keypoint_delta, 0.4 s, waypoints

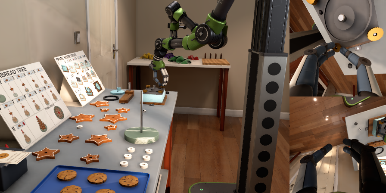R 194 139 1975, -3 100 4, -34 3 -94, 27, tips 0 -23 145, 12 21 146, -12 21 146. L 107 360 1727, 22 95 -20, -71 30 64, 11, tips 0 14 145, 12 -15 147, -12 -14 147. Base. Camera 1302, 0 25 97, 100 -1 0

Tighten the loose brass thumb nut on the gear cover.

R500500500501500504498500496t500500500i500500500m500500500 L500501499493502506507497494t500505500i500497499m500496499 B500500500
